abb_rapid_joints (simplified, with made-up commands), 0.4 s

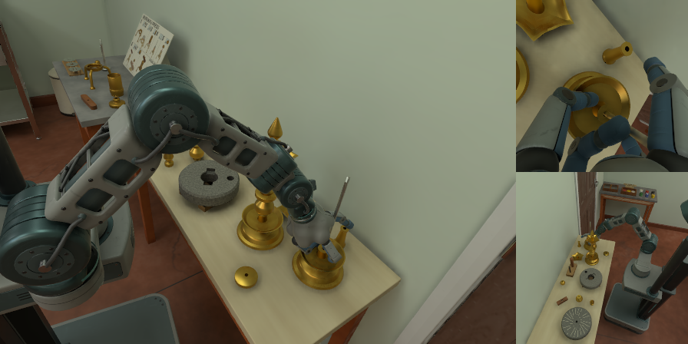R joints 90 -88 38 100 2 14 81, 597 -193 76, 48 -5 -87, 9 -99 10, 38, tips 0 -20 158, 92 0 158, 0 37 157, 23 0 100. Torso joints 574. Base. Camera 178 -577 698, 38 70 -61, 90 -42 10
MoveAbsJ [89.7,-88.1,37.8,99.5,2.0,13.6,80.9], v10, fine, tool0;
g_MoveTo 38.2;
Set_thumb [0.0,-20.4,157.7];
Set_index [92.3,0.0,157.9];
Set_middle [0.0,36.7,157.4];
Set_ring [23.1,0.0,99.6];
Set_torso [573.7];
Set_base [0.0,0.0,0.0];

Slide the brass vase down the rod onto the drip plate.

MoveAbsJ [96.2,-95.6,27.7,112.4,2.3,10.9,81.5], v200, fine, tool0;
g_MoveTo 66.1;
Set_thumb [0.0,-42.7,156.9];
Set_index [43.2,0.0,157.6];
Set_middle [0.0,42.6,157.6];
Set_ring [-42.6,0.0,157.5];
